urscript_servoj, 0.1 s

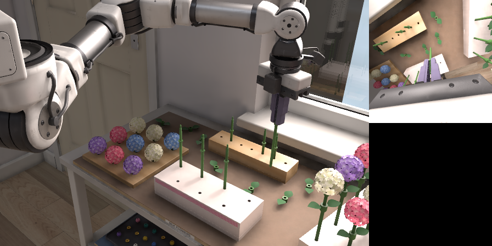R joints -37 105 90 95 76 89 123, 763 -98 990, 1 2 -100, 0 -100 -2, 5. Torso joints 639. Base. Camera 120 -595 1408, 53 70 -48, 80 -60 0
servoj([-0.6524, 1.8346, 1.5754, 1.6555, 1.3240, 1.5531, 2.1430])
rq_move(243)
set_torso([0.639])
set_base([0.000, 0.000, 0.0000])

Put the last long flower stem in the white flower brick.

servoj([-0.6950, 1.8706, 1.5312, 1.8196, 1.2768, 1.5473, 2.0174])
rq_move(255)
